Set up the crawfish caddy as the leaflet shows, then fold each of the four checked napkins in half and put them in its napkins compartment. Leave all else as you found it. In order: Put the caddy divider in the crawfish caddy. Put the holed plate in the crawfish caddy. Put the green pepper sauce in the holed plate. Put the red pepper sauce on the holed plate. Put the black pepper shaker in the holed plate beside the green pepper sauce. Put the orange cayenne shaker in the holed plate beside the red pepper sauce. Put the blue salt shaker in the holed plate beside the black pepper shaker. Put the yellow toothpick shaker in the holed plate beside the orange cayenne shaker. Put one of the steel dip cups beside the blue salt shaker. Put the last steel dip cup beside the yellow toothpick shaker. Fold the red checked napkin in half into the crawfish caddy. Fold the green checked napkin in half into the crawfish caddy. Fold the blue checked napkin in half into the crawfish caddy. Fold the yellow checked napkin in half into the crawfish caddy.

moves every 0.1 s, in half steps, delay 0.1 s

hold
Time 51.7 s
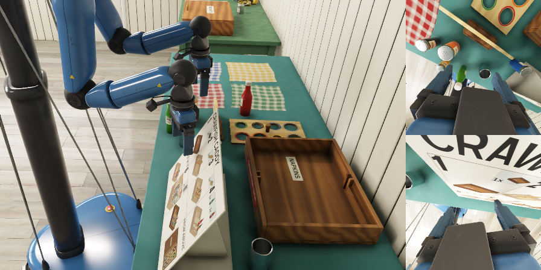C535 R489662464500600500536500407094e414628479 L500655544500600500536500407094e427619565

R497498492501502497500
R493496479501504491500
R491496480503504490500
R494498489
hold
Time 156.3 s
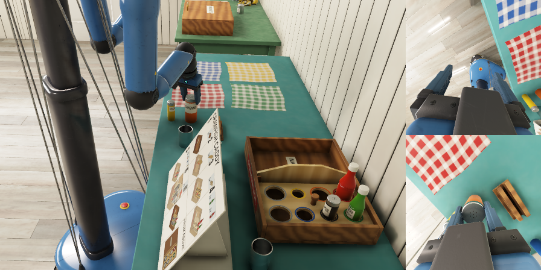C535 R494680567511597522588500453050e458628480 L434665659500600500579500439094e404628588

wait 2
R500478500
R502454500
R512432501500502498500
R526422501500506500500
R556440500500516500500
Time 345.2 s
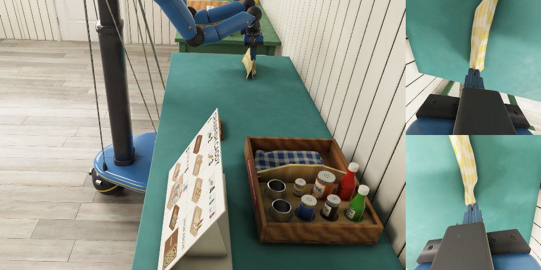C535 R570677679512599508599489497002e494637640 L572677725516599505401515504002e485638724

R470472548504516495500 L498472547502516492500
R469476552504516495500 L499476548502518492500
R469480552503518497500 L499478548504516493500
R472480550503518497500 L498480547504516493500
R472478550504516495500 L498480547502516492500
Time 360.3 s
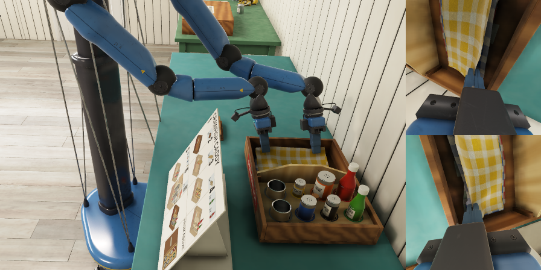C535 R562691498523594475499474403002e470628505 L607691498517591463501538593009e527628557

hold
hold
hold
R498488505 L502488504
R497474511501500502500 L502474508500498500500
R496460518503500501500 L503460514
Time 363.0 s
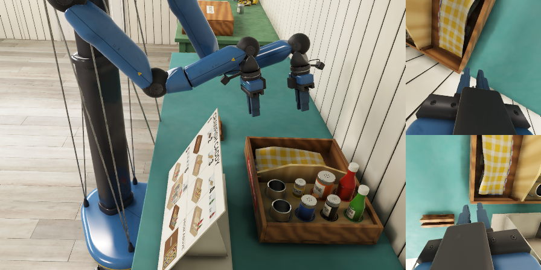C535 R550662514520597488524483404027e465632508 L596662526521595477477528593018e517638567

R467494528499480498540 L475494565498478496540
R468494526499480498540 L475494565499480498540
R472496524502480499533 L474496563499480498540
R474496523502480499500 L473496561498480496536
R475496522502480499500 L473496561499480498500
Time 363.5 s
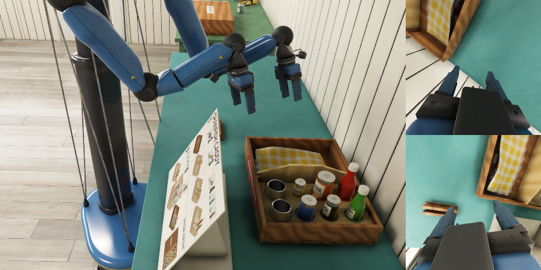C535 R541661521524597492542483411094e457637510 L589661544528594480460531586071e507645575

R474496523502480499500 L472494562501480497500
R476494524501480497500 L472494562501480497500
R475496522499482498500 L472496562499480498500
R477496521500482500500 L469496561500480496500
R480494522502482499500 L470496559500482496500
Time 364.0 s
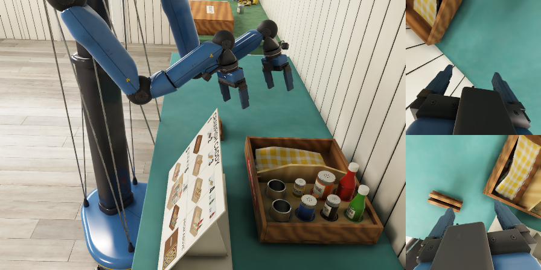C535 R534659527526596497557482420094e452640510 L581659561534593485445533577094e497649581

R484496517502484499500 L478496548501486497500
R489498510502488499500 L484496533502488499500
R496498505 L490498516
hold
R500500500
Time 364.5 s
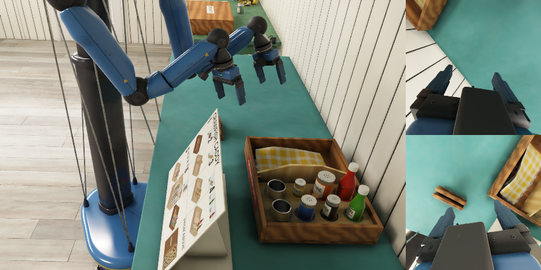C535 R531658531527596501566482427094e449642510 L576658571538592489438534571094e489651584

L500500500
hold
hold
hold
hold
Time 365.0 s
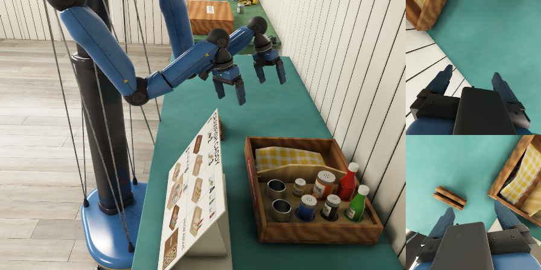C535 R531659531527596501565483426094e449642511 L576658571537592489438534571094e489651584

hold
hold
L500500500
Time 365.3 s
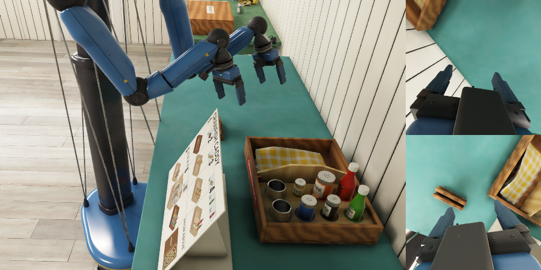C535 R531659531527596501565483426094e449642511 L576658571537592489438534571094e489651584

done
